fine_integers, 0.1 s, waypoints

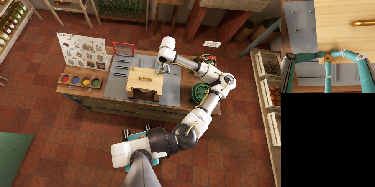R 518 -277 211, -1 0 -100, 79 61 -1, 15, tips 0 -15 198, 12 5 199, -12 7 199. Base. Camera 50 -22 1083, 35 -7 -93, -21 -98 0
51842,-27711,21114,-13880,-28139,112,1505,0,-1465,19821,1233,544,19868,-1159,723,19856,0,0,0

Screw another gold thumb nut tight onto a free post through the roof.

51878,-27758,21196,-20200,-24001,219,2204,0,946,18820,-2170,-766,18264,1846,-1369,18155,0,-36,-5
